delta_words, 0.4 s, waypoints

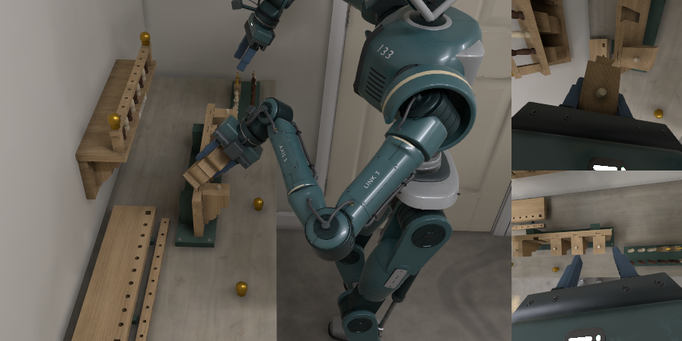R -29 780 1400, -48 87 -7, -14 0 99, 56. L -93 842 1023, -71 71 4, 67 69 -27, 44. Base. Camera 1094, 1 64 77, 100 -2 0

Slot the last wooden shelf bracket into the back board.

R right 0 L left 4 up 1 away 28 tipaway 18 ccw 18 tipright 1 close 10 B500500500
